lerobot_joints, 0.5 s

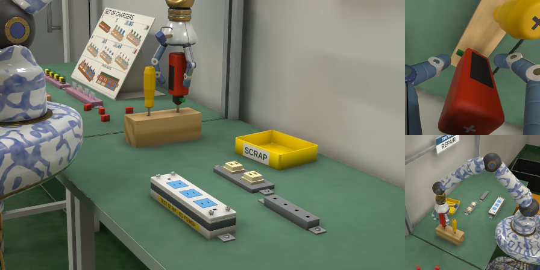R joints 13 38 15 89 -12 55 -61, 572 -27 159, -1 0 -100, 40 91 -1, 66, tips 0 -41 147, 35 20 147, -35 20 146. Torso joints 589. Base. Camera -674 -937 467, 80 53 -28, 56 -83 3
{"j1.pos": 13.4, "j2.pos": 38.3, "j3.pos": 15.1, "j4.pos": 89.1, "j5.pos": -11.6, "j6.pos": 54.6, "j7.pos": -60.8, "grip.pos": 46, "thumb_x.pos": 0.0, "thumb_y.pos": -40.8, "thumb_z.pos": 146.6, "index_x.pos": 35.4, "index_y.pos": 20.2, "index_z.pos": 146.6, "middle_x.pos": -35.4, "middle_y.pos": 20.2, "middle_z.pos": 146.4, "t1.pos": 589.3, "forward.pos": 0.0, "left.pos": 0.0, "turn_left.pos": 0.0}

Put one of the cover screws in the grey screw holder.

{"j1.pos": 14.1, "j2.pos": 32.6, "j3.pos": 16.3, "j4.pos": 83.4, "j5.pos": -9.6, "j6.pos": 66.0, "j7.pos": -62.4, "grip.pos": 46, "thumb_x.pos": 0.0, "thumb_y.pos": -40.4, "thumb_z.pos": 146.9, "index_x.pos": 35.3, "index_y.pos": 20.3, "index_z.pos": 146.7, "middle_x.pos": -35.2, "middle_y.pos": 20.2, "middle_z.pos": 146.4, "t1.pos": 589.3, "forward.pos": 0.0, "left.pos": 0.0, "turn_left.pos": 0.0}
